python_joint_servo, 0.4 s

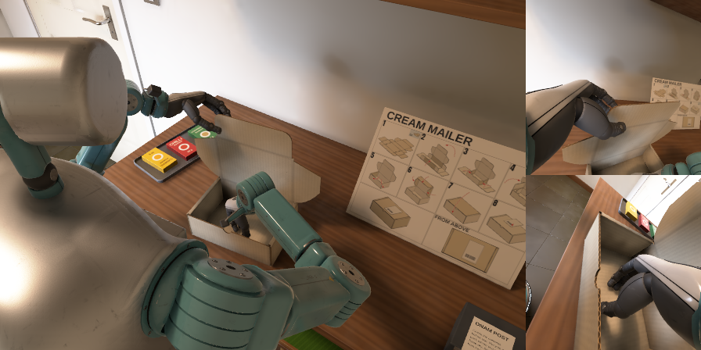R joints 49 20 -68 95 45 -67 6, 424 -3 20, -7 -12 -99, 52 84 -14, 34, tips 15 21 124, 21 69 125, 4 72 125. L joints 32 19 -11 117 48 -75 54, 512 92 274, 7 -82 -57, -100 -6 -4, 22, tips 16 -30 124, 21 -76 125, 4 -59 126. Torso joints 373. Base. Camera -127 -419 847, 63 39 -68, 50 -86 -3
right.servo_j([0.848, 0.342, -1.183, 1.657, 0.777, -1.170, 0.112])
right.gripper.move(0.034)
right.move_thumb(0.015, 0.021, 0.124)
right.move_index(0.021, 0.069, 0.125)
right.move_middle(0.004, 0.072, 0.125)
left.servo_j([0.559, 0.336, -0.194, 2.043, 0.845, -1.301, 0.949])
left.gripper.move(0.022)
left.move_thumb(0.016, -0.030, 0.124)
left.move_index(0.021, -0.076, 0.125)
left.move_middle(0.004, -0.059, 0.126)
torso.move(0.373)
base.move(0.000, 0.000, 0.000)

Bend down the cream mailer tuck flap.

right.servo_j([0.843, 0.330, -1.197, 1.621, 0.773, -1.170, 0.104])
right.gripper.move(0.050)
right.move_index(0.021, 0.091, 0.126)
right.move_middle(0.004, 0.079, 0.128)
left.servo_j([0.563, 0.336, -0.194, 2.035, 0.849, -1.301, 0.946])
left.gripper.move(0.015)
left.move_thumb(0.015, -0.034, 0.124)
left.move_middle(0.004, -0.054, 0.125)
